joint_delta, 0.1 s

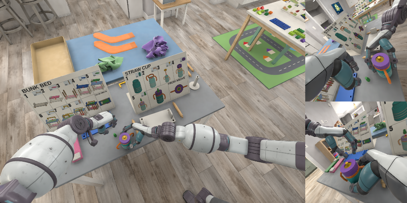R joints 16 21 -35 100 -152 27 -118, 600 71 50, 14 85 -50, 99 -16 0, 52, tips 22 19 153, 30 91 154, 6 93 154. L joints 94 38 -116 84 121 -30 -51, 699 99 109, 0 0 -100, -25 97 0, 26, tips 22 -35 153, 30 -81 154, 6 -81 154. Torso joints 555. Camera 312 146 896, 38 -37 -85, -69 -72 1

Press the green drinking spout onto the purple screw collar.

R499500500500500499500485t501527495i500485497m501490498 L509497468511476555561501t500500500i500500500m500500500
